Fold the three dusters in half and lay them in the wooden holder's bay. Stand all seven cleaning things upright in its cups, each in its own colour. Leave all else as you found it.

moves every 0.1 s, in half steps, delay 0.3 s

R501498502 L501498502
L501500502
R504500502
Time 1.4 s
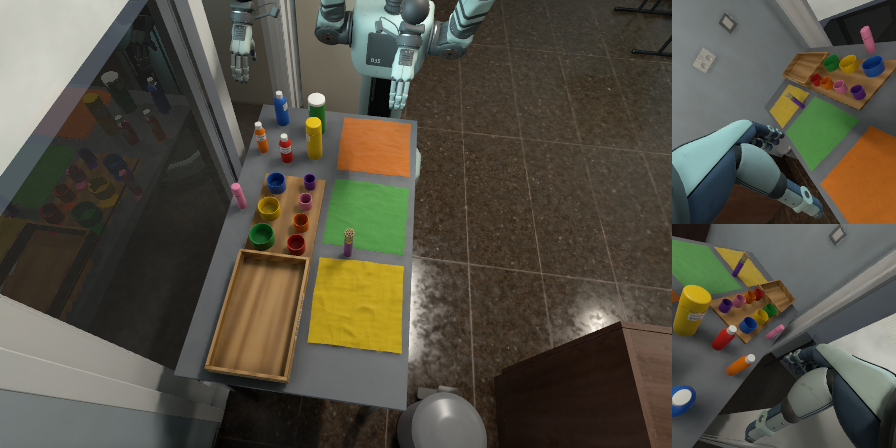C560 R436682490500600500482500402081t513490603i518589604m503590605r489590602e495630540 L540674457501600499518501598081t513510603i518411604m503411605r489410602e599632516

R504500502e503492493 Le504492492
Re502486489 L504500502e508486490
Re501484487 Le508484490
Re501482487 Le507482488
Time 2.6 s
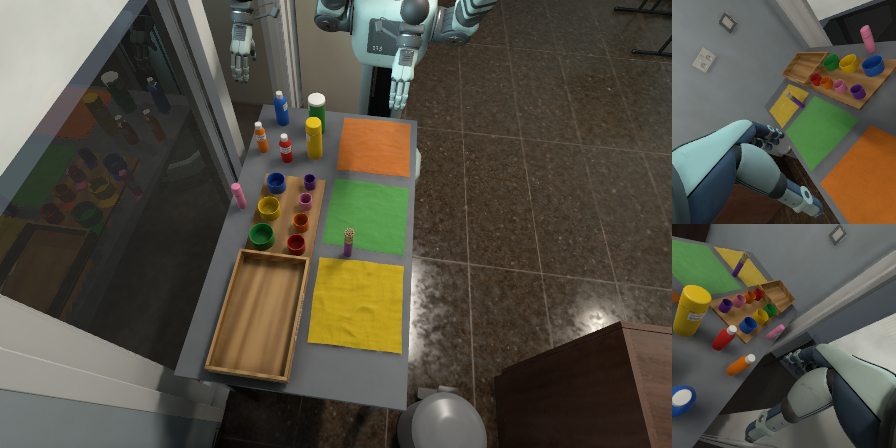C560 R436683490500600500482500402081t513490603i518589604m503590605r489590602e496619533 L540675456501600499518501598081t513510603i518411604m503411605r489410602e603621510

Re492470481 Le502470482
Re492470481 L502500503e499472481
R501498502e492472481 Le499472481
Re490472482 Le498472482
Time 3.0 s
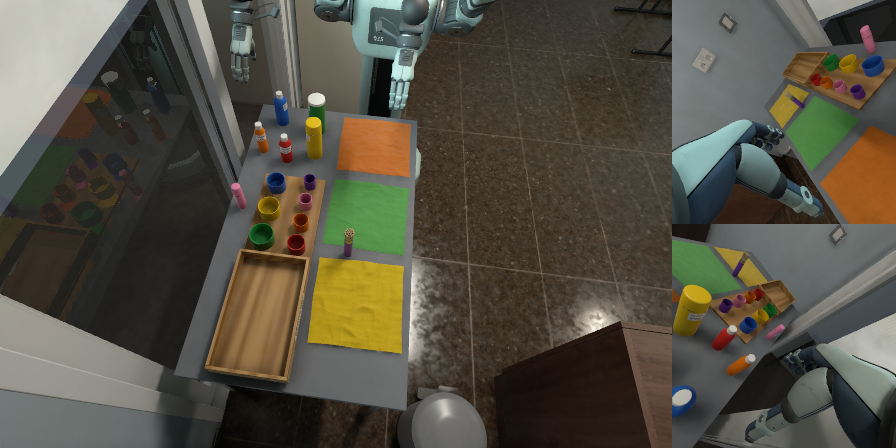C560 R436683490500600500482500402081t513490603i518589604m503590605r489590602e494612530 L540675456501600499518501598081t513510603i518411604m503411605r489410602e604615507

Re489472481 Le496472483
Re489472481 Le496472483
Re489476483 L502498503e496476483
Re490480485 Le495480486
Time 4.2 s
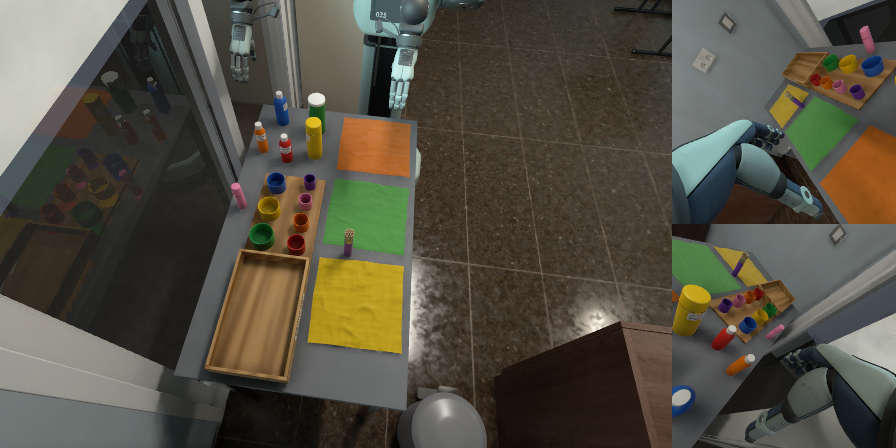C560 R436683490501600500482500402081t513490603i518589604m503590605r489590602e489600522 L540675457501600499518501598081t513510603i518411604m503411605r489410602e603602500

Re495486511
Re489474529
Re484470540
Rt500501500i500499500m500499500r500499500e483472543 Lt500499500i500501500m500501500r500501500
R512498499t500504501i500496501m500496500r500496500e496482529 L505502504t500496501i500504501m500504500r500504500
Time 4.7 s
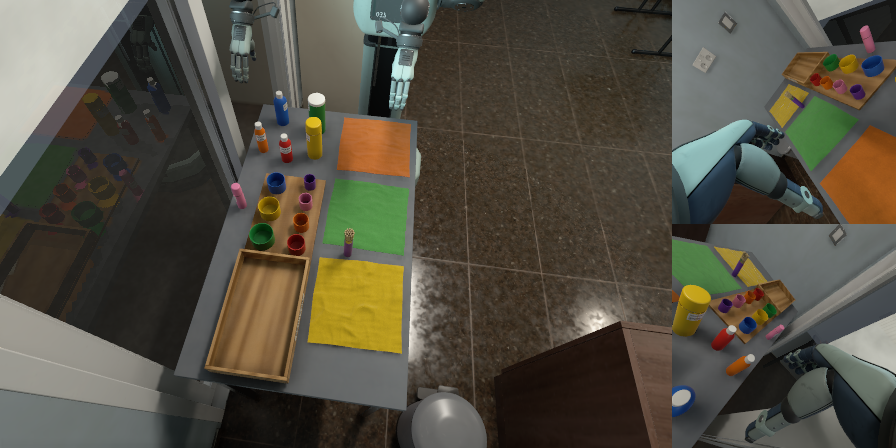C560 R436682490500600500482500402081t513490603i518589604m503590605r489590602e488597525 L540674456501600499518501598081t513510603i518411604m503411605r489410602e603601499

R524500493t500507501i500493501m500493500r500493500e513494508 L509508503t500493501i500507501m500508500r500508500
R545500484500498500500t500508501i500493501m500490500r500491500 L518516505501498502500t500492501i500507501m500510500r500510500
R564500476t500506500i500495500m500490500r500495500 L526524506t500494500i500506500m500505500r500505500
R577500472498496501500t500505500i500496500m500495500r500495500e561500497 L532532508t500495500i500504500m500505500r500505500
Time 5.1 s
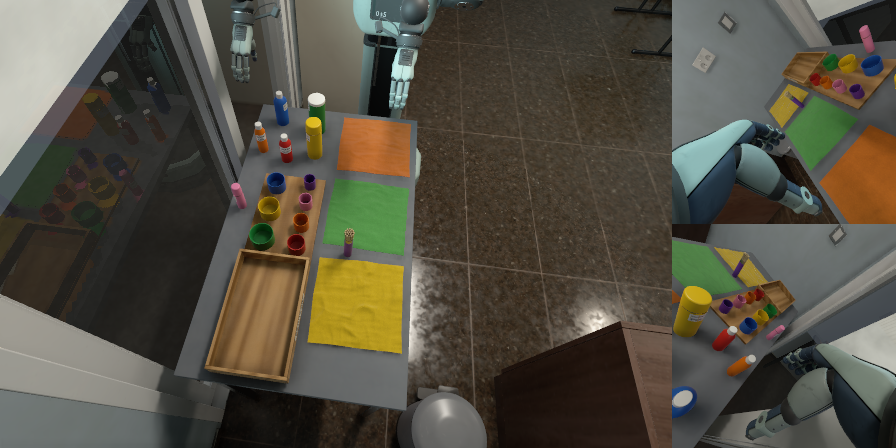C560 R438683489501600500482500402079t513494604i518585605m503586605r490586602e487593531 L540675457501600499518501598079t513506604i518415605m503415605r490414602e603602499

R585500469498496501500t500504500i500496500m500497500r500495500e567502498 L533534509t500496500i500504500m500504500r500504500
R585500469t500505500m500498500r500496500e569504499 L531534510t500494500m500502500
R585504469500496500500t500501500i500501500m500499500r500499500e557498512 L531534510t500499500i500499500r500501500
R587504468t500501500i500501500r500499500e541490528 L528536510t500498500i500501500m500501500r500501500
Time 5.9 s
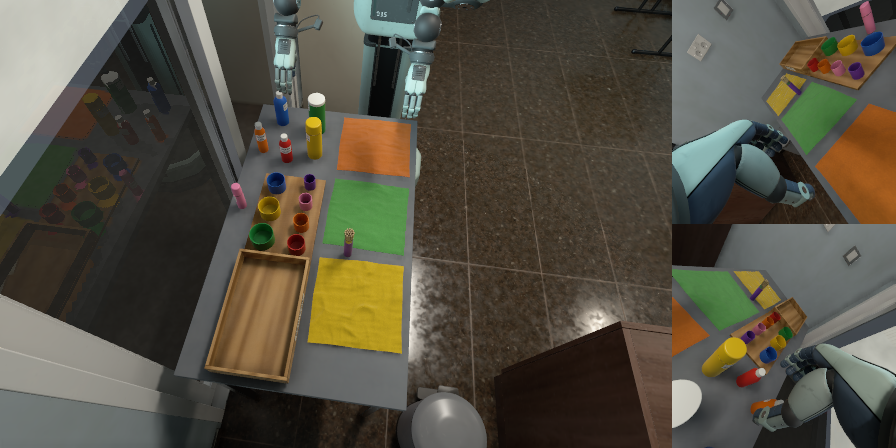C560 R472684477500600500487500401061t513503604i518578606m503576605r490576602e510591536 L552690460500600499518501598060t513496605i518424606m503424605r490424602e611607495

R587502468500496500500e502494513 L516538509
R584506470500496500500e498496504 L514540510502498499500
R580508472498496501500e497502495 L511542509
R570518479e494506485 L507544510500500500500
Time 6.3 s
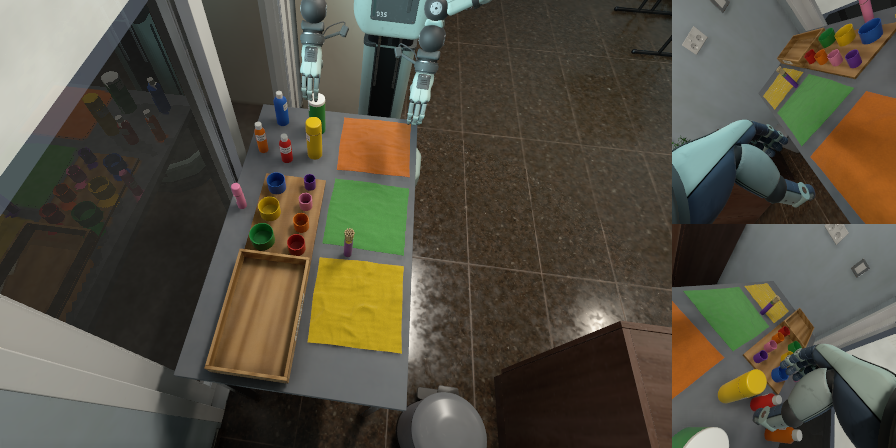C560 R490685470500600500489500401060t513503604i518576606m503576605r490576602e512589541 L557699461499600500518500598060t513497605i518424606m504424605r490424602e614611492

R562528485500496500500e488510475 L504544509
R549540491e483514464 L502544511
R538550499e480518456 L500544510
R526564506e474524448 L495544511
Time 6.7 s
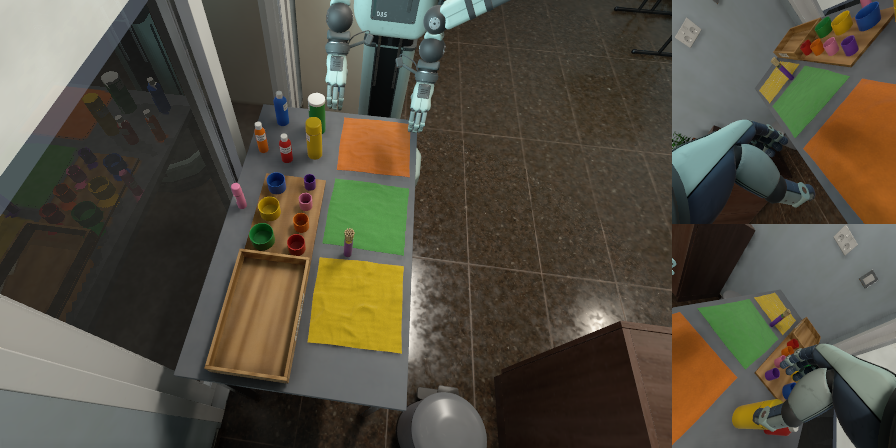C560 R506689465499600500492500400060t513503604i518576606m503576605r490576602e511590539 L558708463500600501517500598060t513497605i518424606m504424605r490424602e612616488

R515576514e470534438 L494546509
R508584519e462544429 L494546509
R505586521e462552427 L494544509
R503590522e484562431 L495546511
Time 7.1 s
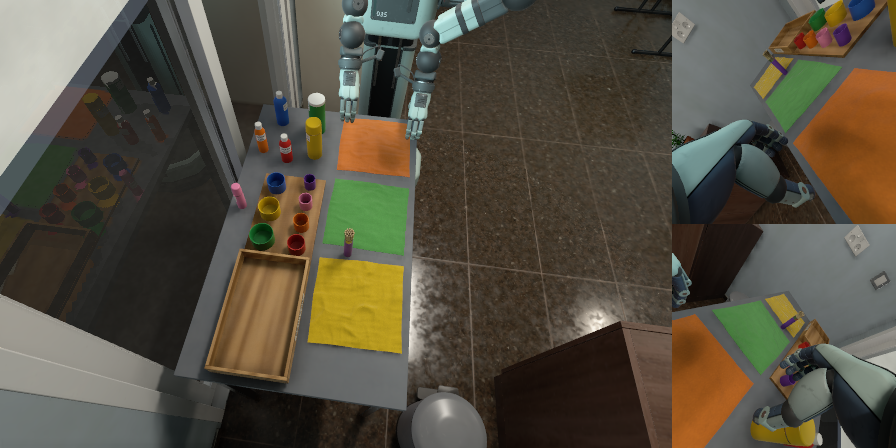C560 R512703465499600500493500400060t513503604i518576606m503576605r490576602e506595528 L558718465500600501518499598060t513497605i518424606m504424605r490424602e607623484

R501588523e490568435 L495546511
R503584522e490572439 L495544511
R503578519e490572446 L495540511
R501562516e485562460 L496532508
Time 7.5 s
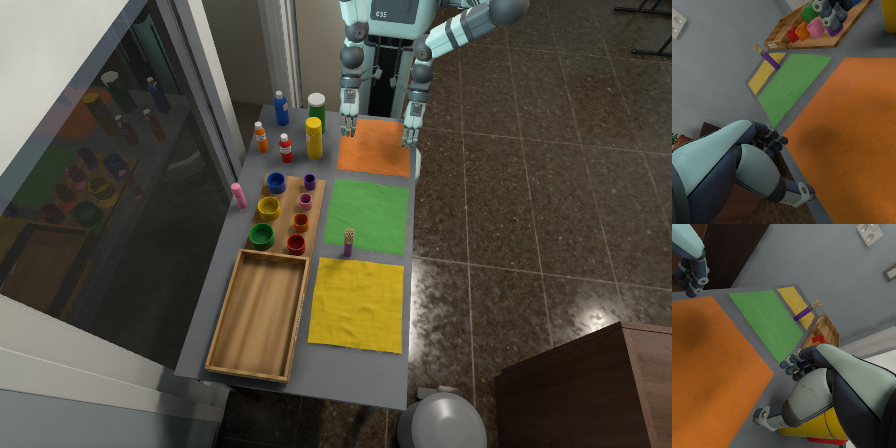C560 R513722469500600500493500400060t513503604i518576606m503576605r490576602e502607514 L557728466500600501518499598060t513497605i518424606m504424605r490424602e602630480

R501542512e485546471 L499522506
R500522507e493526486 L499510506
Re498512494
L499500503
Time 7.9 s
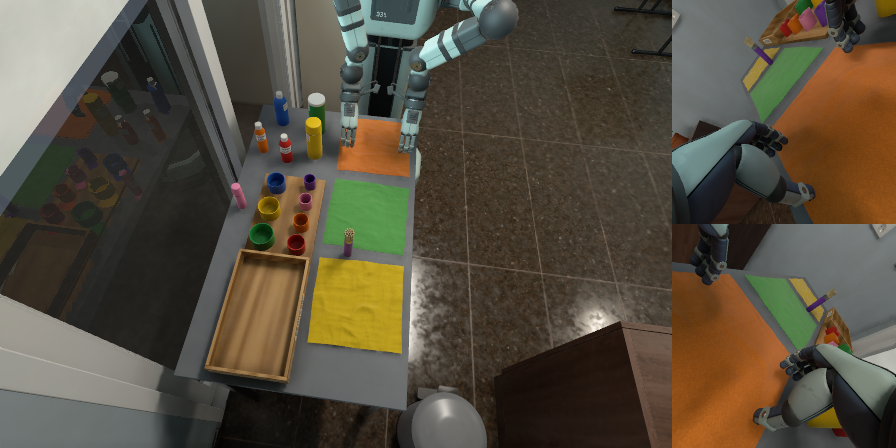C560 R514735472500600500493500400060t513503604i518576606m503576605r490576602e499620505 L556736467500600501518499598060t513497605i518424606m504424605r490424602e599636478

hold
hold
hold
R499498503 L499496503
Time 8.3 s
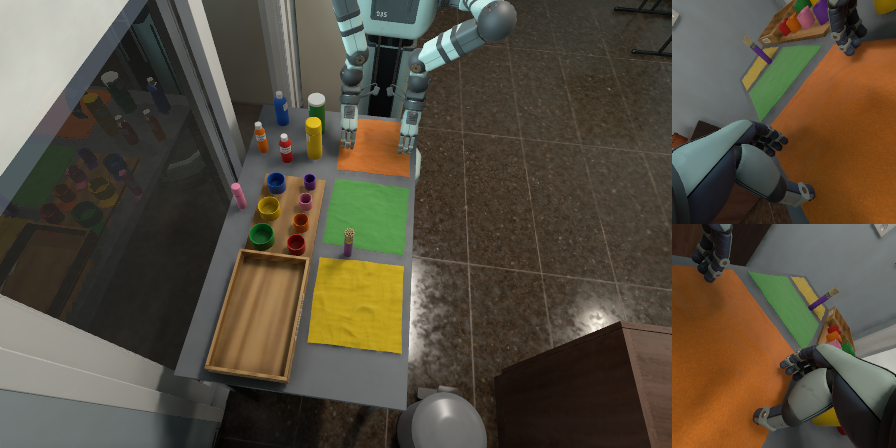C560 R514736473500600500493500400060t513503604i518576606m503576605r490576602e499621504 L556736467500600501518499598060t513497605i518424606m504424605r490424602e599637478

hold
hold
R499498503 L499498503
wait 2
R499500503 L499500503
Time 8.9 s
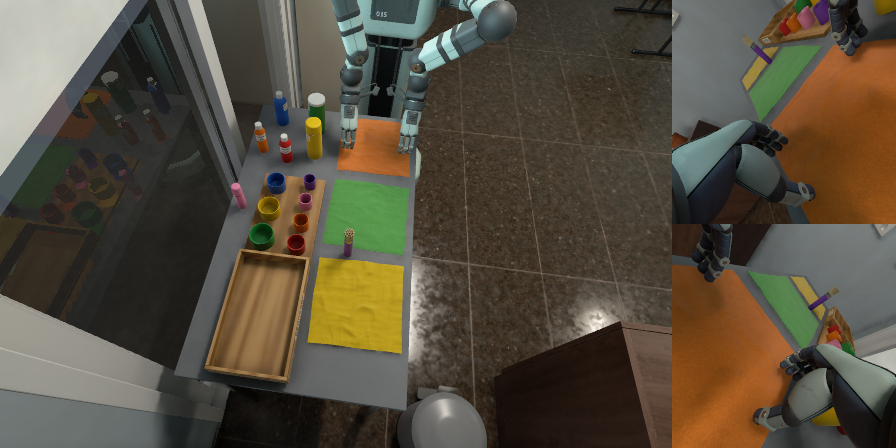C560 R514736473500600500493500400060t513503604i518576606m503576605r490576602e499621504 L556736468500600501518499598060t513497605i518424606m504424605r490424602e599636478

R501508504 L498508501
R500516507 L497514502
R500518507 L497514502
R502514506 L499512503
R502508506 L501508502
R501504504 L501506502
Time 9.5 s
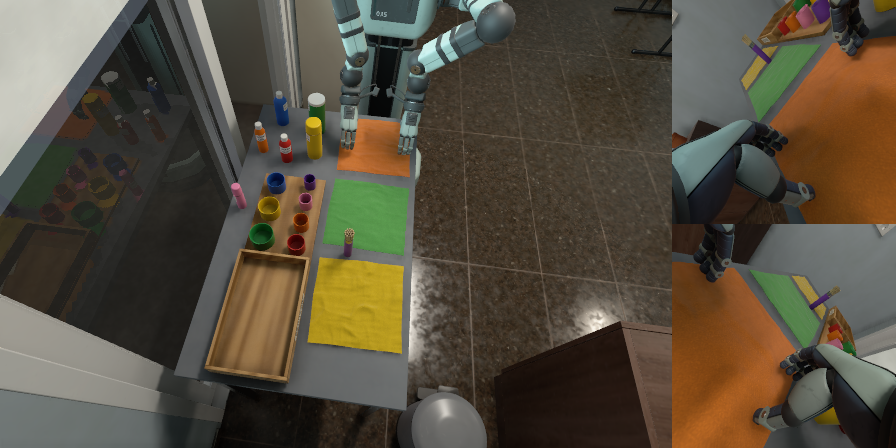C560 R514738474500600500493500400060t513503604i518576606m503576605r490576602e499624503 L556738468500600501518499598060t513497605i518424606m504424605r490424602e598638478

R499504503 L499504503
R501506502 L499504503
R501504502 L499506503
R501504502 L499506503
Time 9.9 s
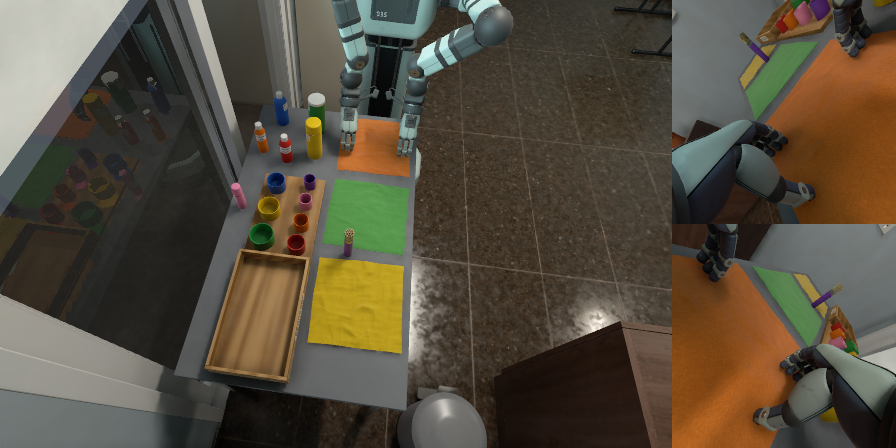C560 R514740474500600500493500400060t513503604i518576606m503576605r490576602e500625502 L556740467500600501518499598060t513497605i518424606m504424605r490424602e598640477

R499504503 L501506504
R498506501
hold
R499506503501500502500 Lm500500501
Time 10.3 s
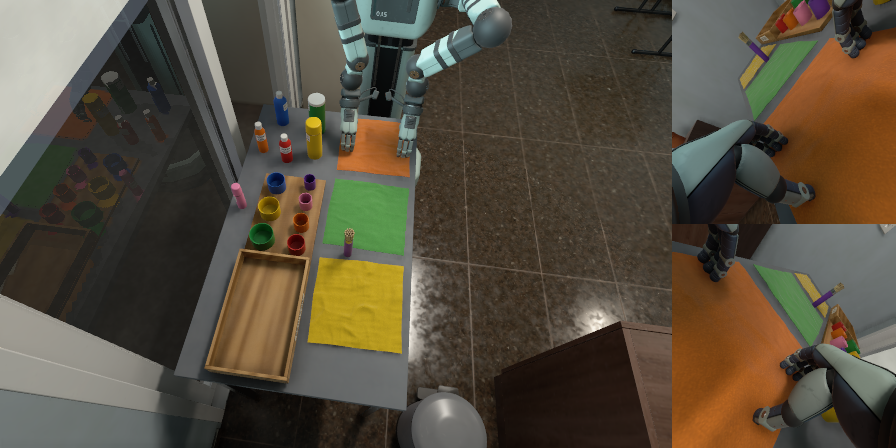C560 R514741474500600500493500400060t513503604i518576606m503576605r490576602e500626502 L555741467499600500518500598060t513497605i517424606m503424605r490424602e597641477

hold
R499504503
hold
hold
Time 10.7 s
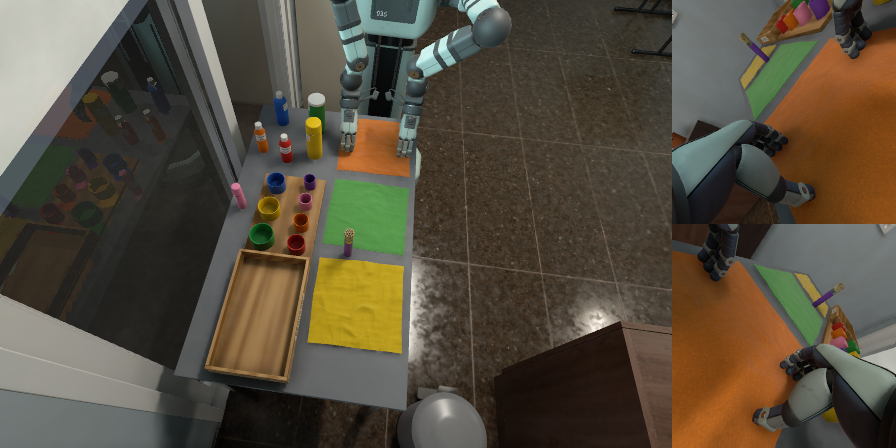C560 R514742474499600499493499400060t513503604i518576606m503576605r490576602e500626502 L555741467499600499518501598060t513497605i518424605m503424605r490424602e597641477

Rt499501500m500500501
Lm500500502
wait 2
L501504504
R498506501500500500500 L501504504500500500500
hold
R499504503500500500500 L501506504498498501500
hold
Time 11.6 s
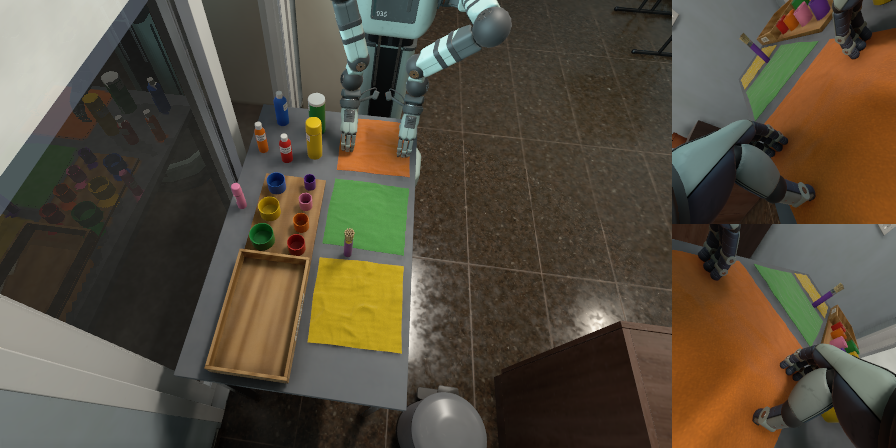C560 R514742474499600499493499400061t513502604i518576606m503575605r490576602e501627502 L555741467499600498518502598060t513497605i518424606m503425606r490424602e597641477

L501504504500500500500m499499500
R499504503500500500500
hold
Rt499502501 L501504502
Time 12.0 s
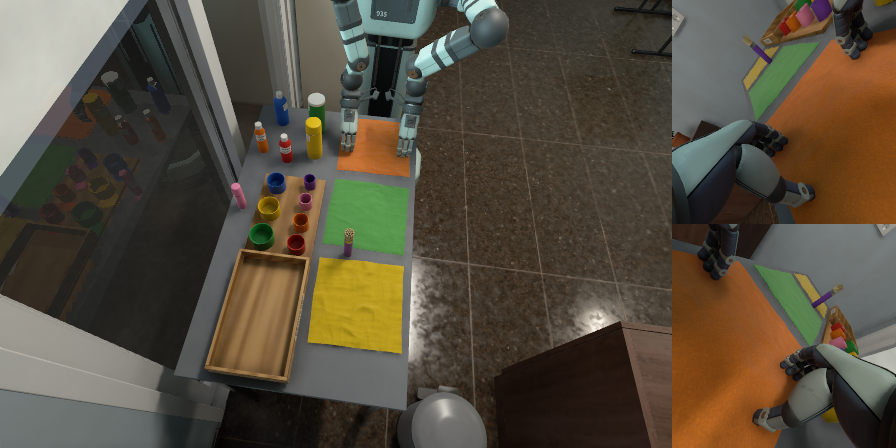C560 R514742474499600499493499400061t513502604i518576606m503575605r490576602e501627502 L555741468499600497517504598060t513497604i518424606m503424606r490424602e596641477

Rm500501500
hold
Rt499500500 Lm500499500
Rt500504500i500498500m500498500r500497500
Rt500511500i500494500m500496499r500495500
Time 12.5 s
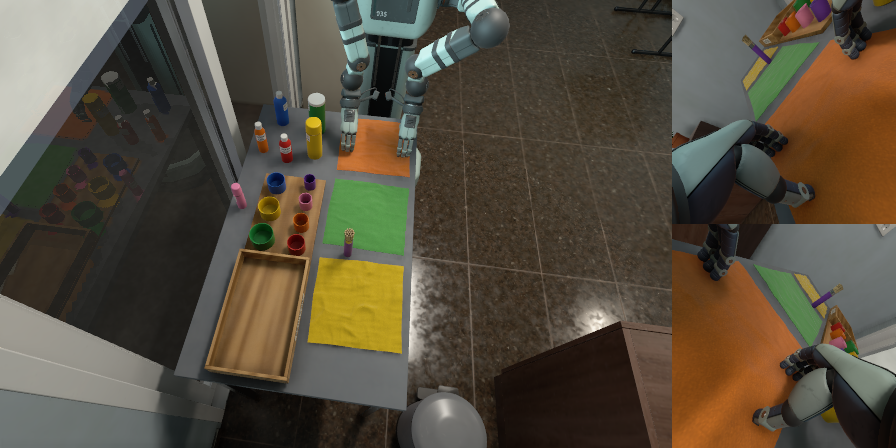C560 R514741474499600499493499400060t513503605i518576606m503576606r490576602e501626502 L555741468499600497518503598060t513497604i518424606m503424606r490424602e596641477

Rt501517499i500491500m500494499
Rt500515500r500496500 Lm500499499
Rt500511499i500496500m500497500r500496500
Rt500507499m500497500r500495500
Rt500506500i500499500r500495500 Lt499501500m500501500
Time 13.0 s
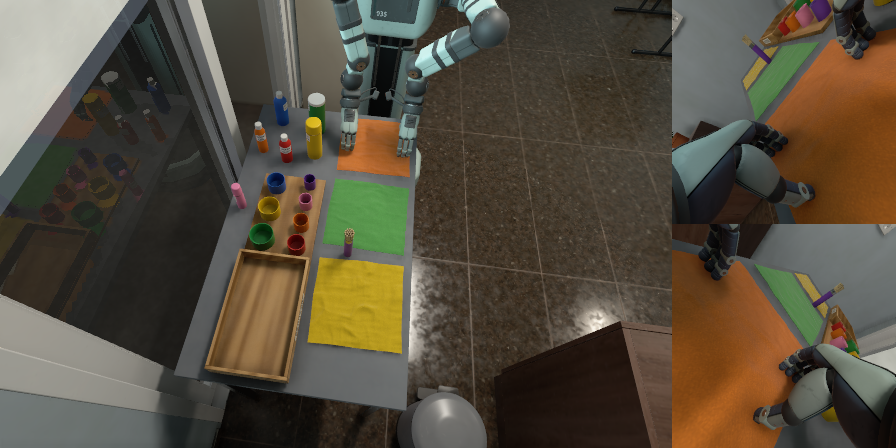C560 R514741475499600499493499400052t513506605i518570606m503571605r490571602e501626502 L555741468499600497517503598060t513497604i518424606m503424605r490424602e596641477

Rt500505500i500499500r500495500
Ri500499500m500499501 Lt499500500r500501500
Rt500504500i500500499r500499500 Lt500499500r500503500
Rt500503500i500501500m500501500r500503500 Lt500489500i500505500m500503500r500505500
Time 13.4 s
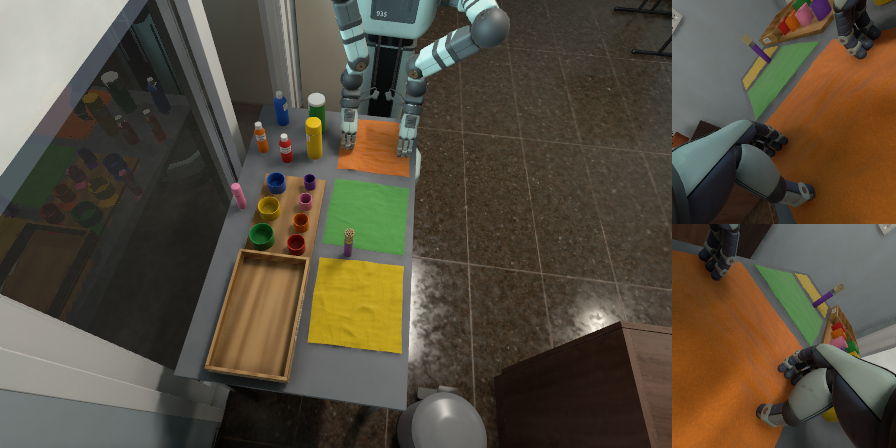C560 R514741474499600499493499400047t512508605i518568606m503568605r490565602e501626502 L556741468499600498517503598060t513497604i518424606m503424605r490424602e596641477

R498504501500500500500t500499500i500504500m500504500r500508500 L499504503500500500500t501475498i500513500m500507500
Rr500508500 Lt502461492i500521498m500512499r500503500
Rm500504500 Lt503462490i500519497m500512498r500504500
Rt500501500i500499500m500501500r500500499 Lt502477493i500513497m500511499r500506500
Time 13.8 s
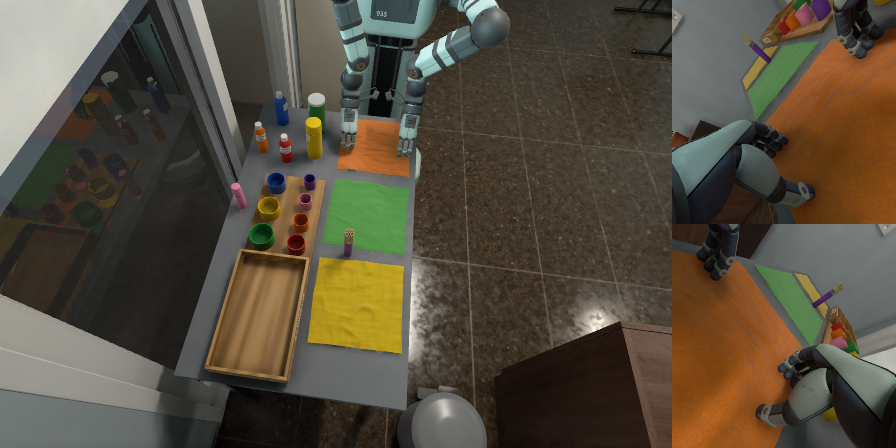C560 R514741474499600499493499400048t512508605i518568605m503568605r490565602e501626502 L556741468499600498517502598056t513495604i518427606m503426605r490428602e596641477

Ri500499500m500500501r500499500 Lt500497499i500505499m500505500
R499504503t500503500i500499500r500498500 Lt498516506i500494501m500498501r500501500
Rt500508500i500496500m500498500r500496500 Lt498529507i500485502m500493501r500496500
Rt500513499i500494499m500497499r500494500 Lt498528505i500485502m500492501
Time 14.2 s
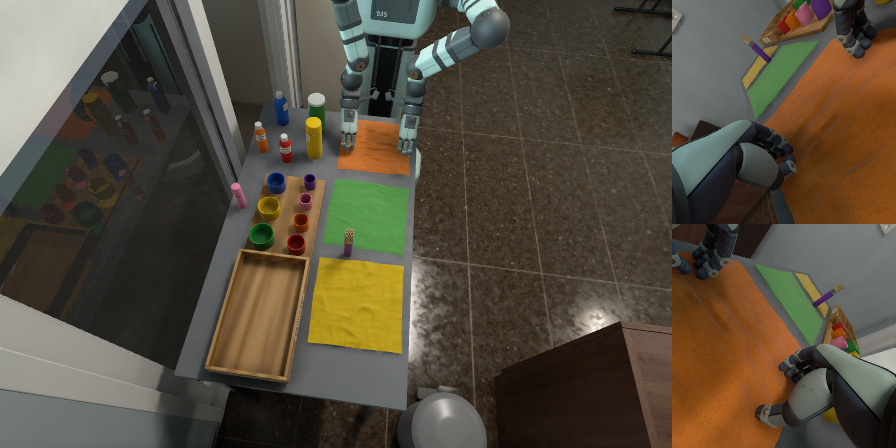C560 R514742474499600500493500400051t513507604i518570605m503570605r490571602e501626502 L555741467499600498517503598004t515459597i518447603m504439604r490433602e596641477

Li500487501m500492501
Rt500511499i500497500m500497500r500497500 Lt499515501i500492500m500495501
Rt500508500r500497500 Lt500515501i500495500
Rt500506500i500500501r500497500 L501504504t500515501i500501500
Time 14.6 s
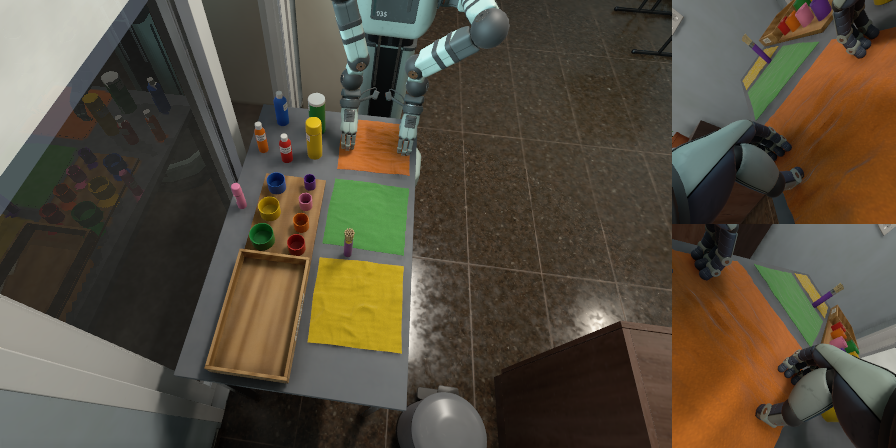C560 R514742475499600500493500400046t513509604i518565605m503569605r490566602e501626502 L555741467499600497517503598035t513480603i518433605m503432605r490431602e596641477

R499502498m500499500 Lt500516500
Rt500505500i500501500m500499500r500498500 Lt500510500i500501500r500501500
Rt500504500r499500500 Lt500504500i500503500m500503500r500502500
Rt500502500i500503500m500501500r500503500 Lt500498500m500501500r500504500
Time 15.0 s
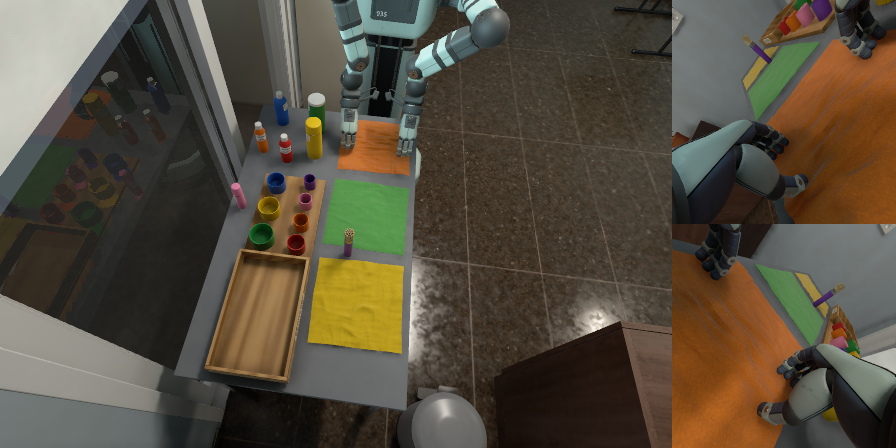C560 R514742474499600500493500400042t512510604i518563605m503567605r490562602e501626502 L555741467499600497517503598045t513487604i518429605m503429605r490430602e596641477

R498504501t500501500i500504500r500506500 Lt500490499i500507500m500504500r500504500
Rt500502500i500502500m500500501r500504500 Lt501482497i500510499m500506499r500504500
Rt500504500i500498500r500499500 Lt502476494i500513498m500510498r500503500
Rt500509499i500495500m500498500r500495500 Lt501483495i500510498m500510498r500504500
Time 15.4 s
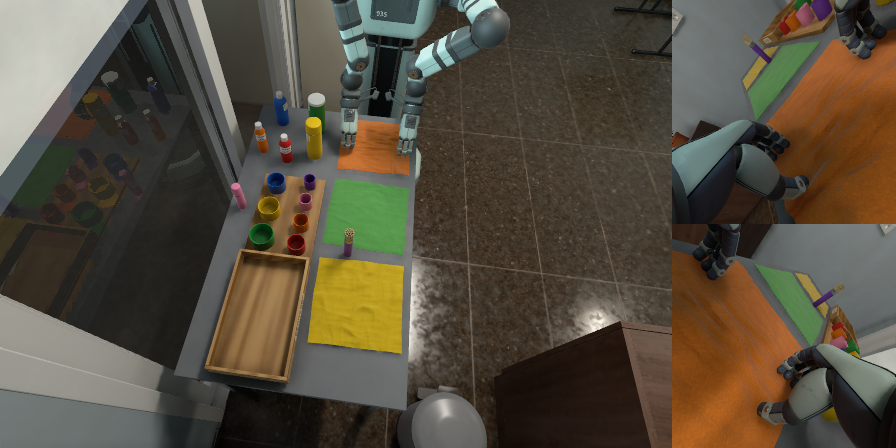C560 R514741474499600500493499400043t513510605i518565605m504567605r489564602e501626502 L555741467499600498517503598042t513486604i518433605m503429605r490434602e596641477

Rt501515498i500492499m500497499 L501504504t499513503i500496501m500505501
Rt501516498m500496499r500497500 Lt498521505i500490502m500500502r500497500
R499498503t501512498r500497500 L499498503500500500500i500490502m500499502
R500498500t501510499i500497500m500496500r500496500 Lt499512501i500492500m500499501
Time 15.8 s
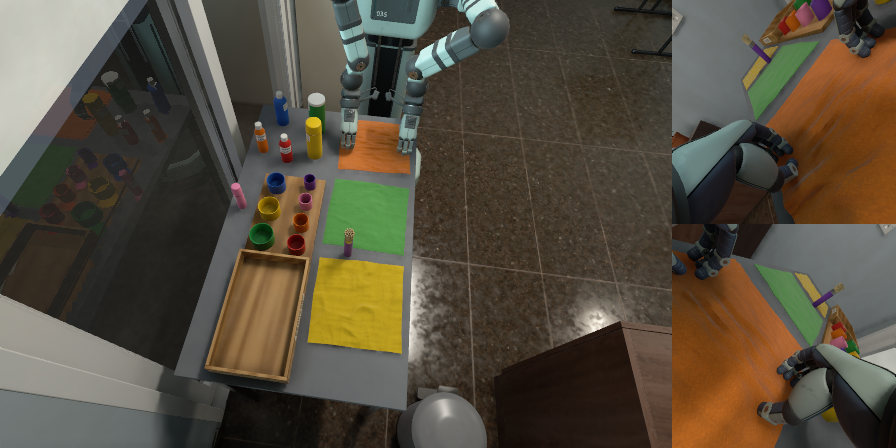C560 R514742474499600499493499400038t513513604i518561605m504566605r489562602e501626502 L556741467499600497517503598016t514468601i518444604m504436604r490438602e596641477

Rt500506499i500496500m500496500r500496500 Lt500510501i500497500m500498501
Rt500504500r500496500 Lt500510501i500500499
Rt500504500i500496500m500497500r500496500 L501502504t500510501i500501500
Rt499492502i500506501m500501501r500504500 Lt500510500i500501500m500497500
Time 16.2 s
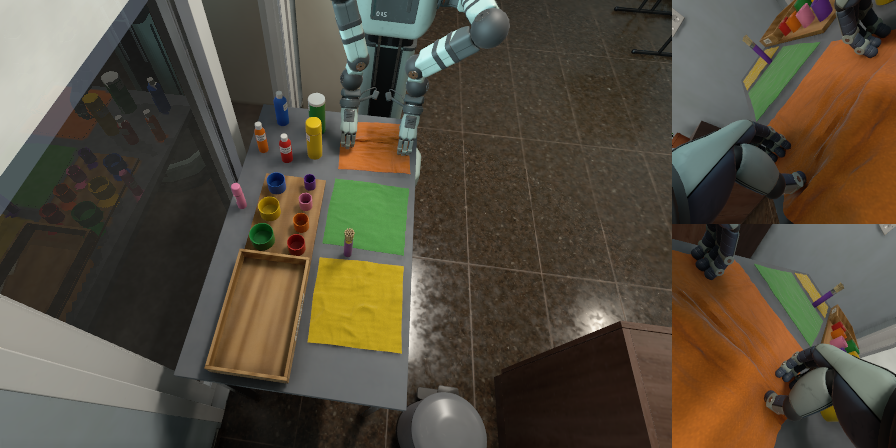C560 R514742474499600499493499400020t514526603i518556604m504560604r489558602e501626502 L555741467499600497517503598035t513482604i518433605m504436605r490434602e596641477

Rt499487502i500510501m500505501r500509500 Lt500510500m500497500
Rt499486502i500511501m500507501r500510500 Lt500510500m500497500
Rt500491500m500505500
Rt500493500
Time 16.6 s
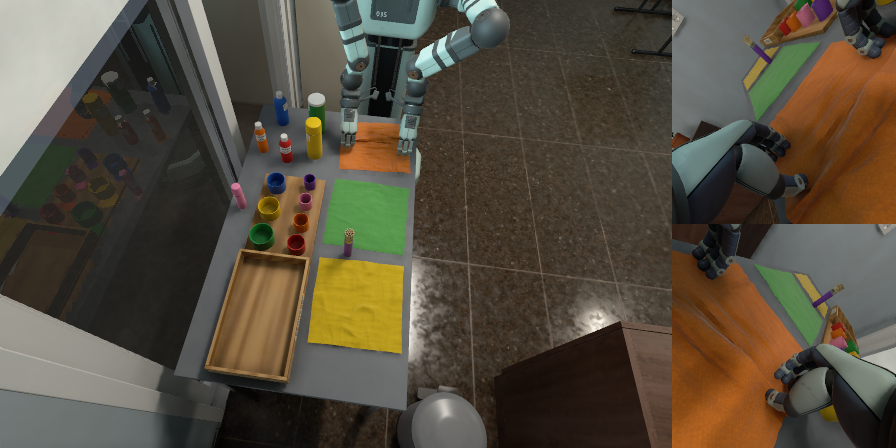C560 R514741474499600499493499400025t513522604i518559605m504560605r489560602e501626502 L555741467499600497517503598039t513486604i518434605m504435606r490434602e596641477

Rt500494500
Rt500496500
Lm499499500
Rt500503500i500497500m500498500r500498500 Lt500502501i500502500m500502500r500502500
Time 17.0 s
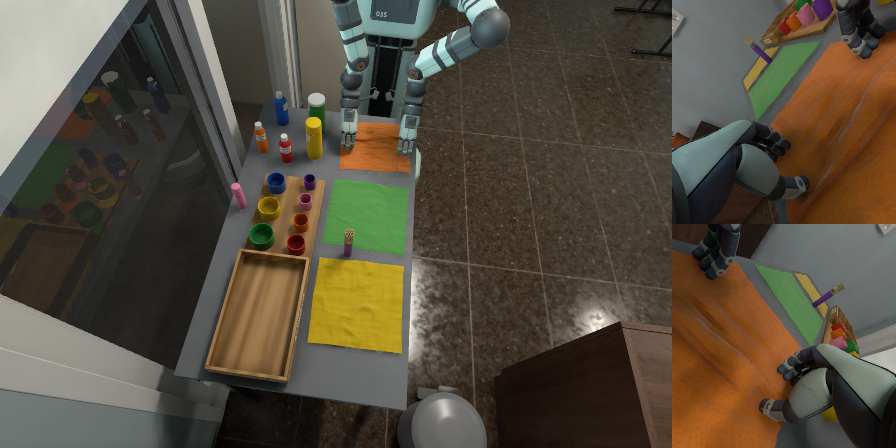C560 R514741474499600499493499400040t513513605i518565605m504565605r489566602e501626502 L556741467499600497517503598040t513487604i518434605m504434605r490434602e596641477

R501502502498500501500t500505500i500495500m500495500r500495500 L499502506503500501500t500494500i500504500r500505500
R501504502496500501500t500505500i500496500m500496500r500496500 L499504506504500499500t501485498i500508499m500505499r500505500
R501504502496500501500t500505500 L499502503506500498500t502479495i500511498m500507498r500505500
R498504501496500501500t501503500i500498500r500498500 L499502503506500498500t501486497m500508499r500504500
Rt502518497i500490498m500495499r500495500 Lt499511502i500494501m500501501r500496500
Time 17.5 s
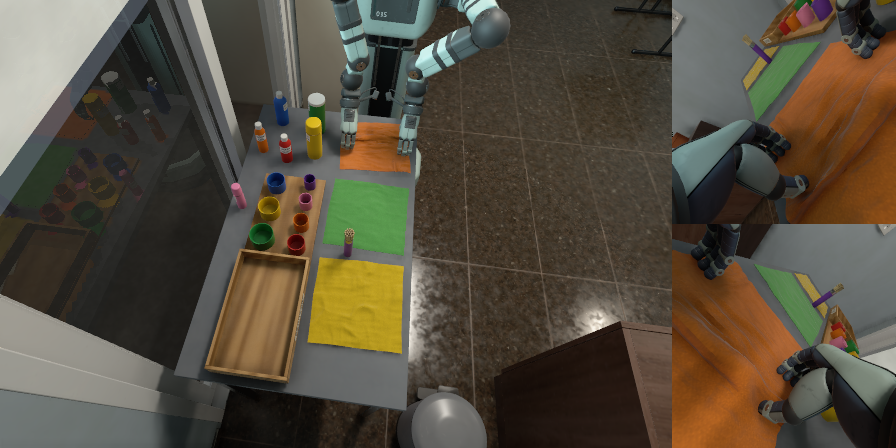C560 R514741474499600499493498400037t512512605i518562606m504562605r489563602e501627502 L555741467499600498517502598036t512484604i518437605m503434605r490437602e597641477

R498504501t503530491i500484495m500492497r500494500 L499502503m500497501r500495500
R500500500500500500500t503534489i499484494m500491497r500495500 L498500501500500500500
Rt503523491i499488496m500492498r500494500 Li500495500m500497501
Rt501510496i500492498m500493499r500494500 Li500495501m500496501
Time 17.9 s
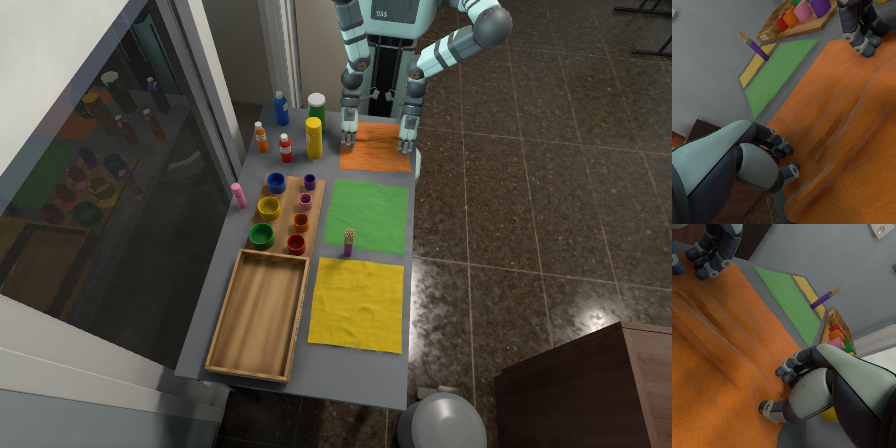C560 R514741475499600497493497400027t512517604i518555604m504558605r489558602e502627502 L556741467500600501517500599023t513476603i518441605m503439605r490438602e597640477

Rt501508497i500490497m500494499r500494500 Lt500502500i500495501
Rt502509497i500489497m500495500r500495500 Li500496501
Rt499481507i500511503m500510504r500507500 Lm501496502
Rt499478506i500515502m500514503r500511500 Li500496500
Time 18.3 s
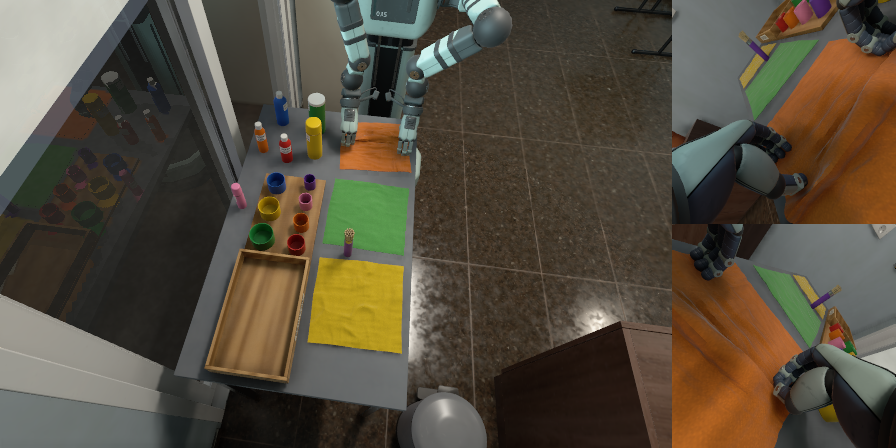C560 R514741474499600497493497400000t514540598i517546602m504548602r489551602e502627502 L555741467500600500517500599034t512484605i517438605m503438605r490436602e597640477

Rt499477505m500513502r500511500
Rt500483501 Lm500496501
Rt500493500
Rt500495500 Li501499500
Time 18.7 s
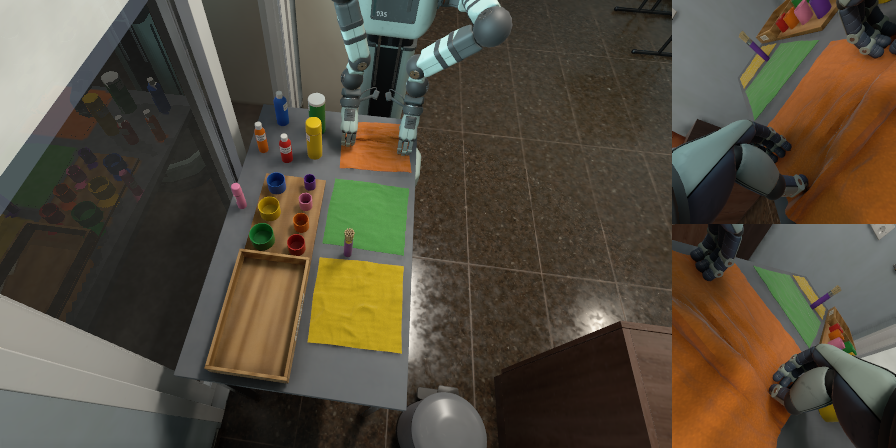C560 R514741474499600497493497400019t513525604i518557605m504557605r489557602e502627502 L556741467500600500517500599037t512485605i517435605m504437605r490436602e597640477

Li501500500m500495501
Rt500498500
Rt500496500i500502500m500502500r500503500 Lt500502500i500499500m500492501r500498500
R499500498506500498500 L500500500502500499500
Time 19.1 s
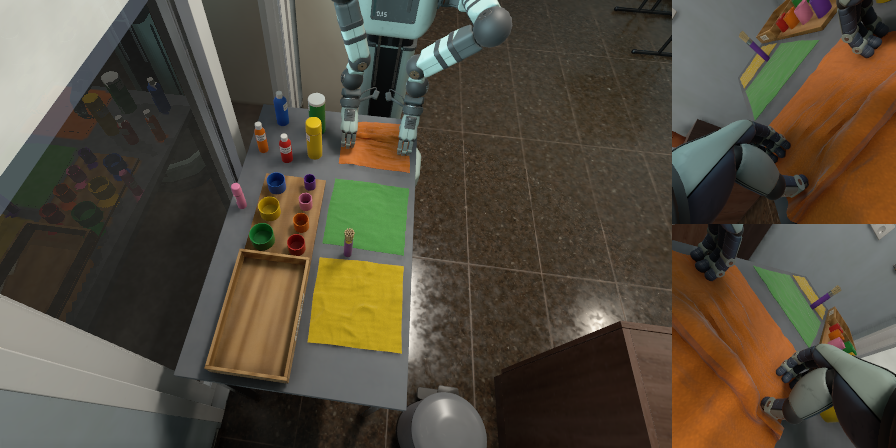C560 R514741474499600497493497400032t513516604i518561605m504561605r489561602e502627502 L555741467500600500517500599037t512485605i518434605m504437605r490436602e597640477

R497502495511500498500t500495500i500503500m500504500r500504500 L499502498504500499500t500502500i500498500m500491501r500498500
R497502492512500497500t500495500i500503500 L498502497t500503500i500497500m500491501r500497500
R498502494511500498500t500498500i500504500m500504500r500503500 L498502497503500501500m500490501
R497502492i500507501m500507501r500503500 L498502497t500503500i500495500m500489501r500497500
R497502492i500508501 L499502496
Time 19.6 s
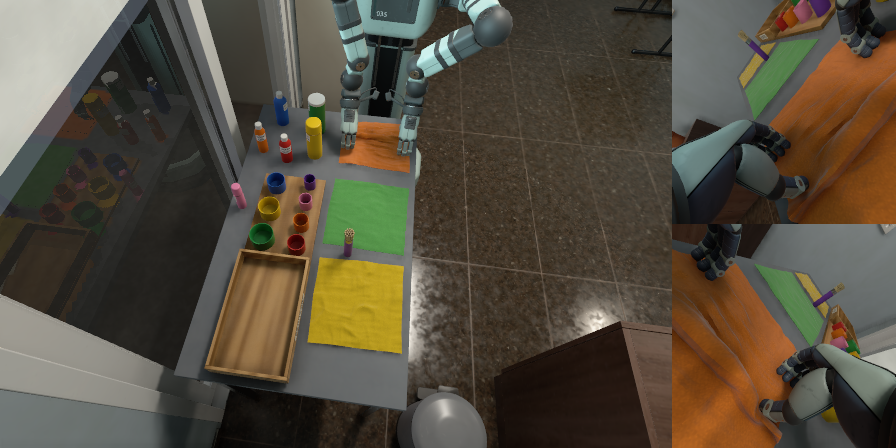C560 R514741474500600502493502400037t513512604i518562605m504562605r489564602e499625502 L556741467500600502517498599041t512487605i518434605m504434605r490434602e598640477

R496502491t500498500i500512501m500510501r500504500 L499502496t501504500i499494500m500488501r500496500
R497502492t500500501i500510501m500507501r500501500 L498502494t501502500m500490501r500498500
R497504492t500496500i500514500m499510500r500504500 Lt500504500i500494500m500487500r500496500
R496502491t500499500i500511500m499507501r500501500 L499502496i500497500m500489500r500498500
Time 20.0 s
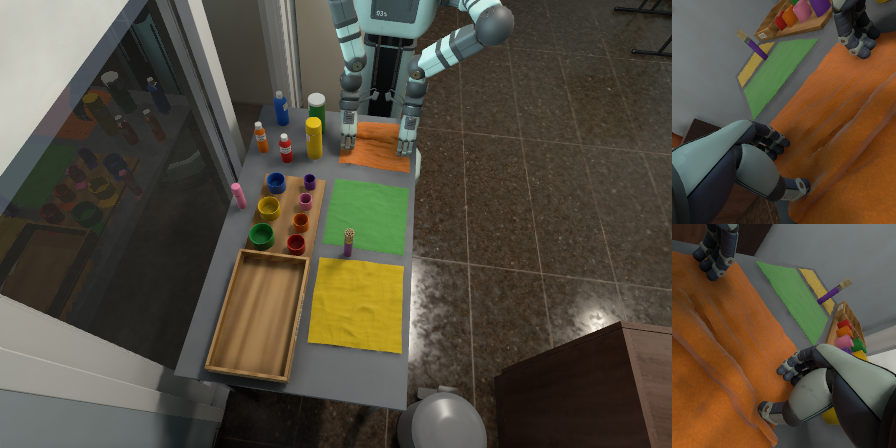C560 R514741473501600505493505400040t513511604i517563605m504565605r489568602e497625502 L555740466500600503517498598048t512490605i518429605m504430605r490430602e599640477

R496502491t500496500i501515499m499509500r500504500 L499502496t500505500i500495500m500487500r500496500
R497502492t500499500i501511499m500505500r500501500 L499502496t500505500i500496500
R497502492t500496500i501511499m500508500r500504500 L499502496t500508500i500494500m500488500r500496500
R497502492m500507501 Li501500500
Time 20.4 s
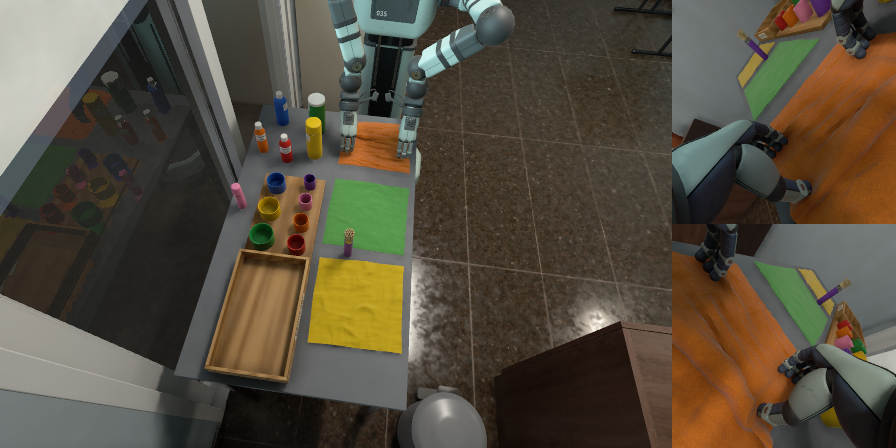C560 R514741472501600505493505400050t512509604i517571605m503572605r489571602e497625502 L555740466500600503517497598056t512493605i517425605m504424605r490427602e599640477

R497502492t500494500i500507499m500511501r500506500 L501502497t501510499i501500500m500487500r500496500
R498502494t500497500i499496501m500510501r500503500 L499502498t501511499i500499500m500489499r500496500
R497502492t500495500i499497501m500514500r500505500 L499502498t501511498r500496500
R497502492t500498500i500495501r500502500 L499502498t501511498i499497500m499491499r500496500
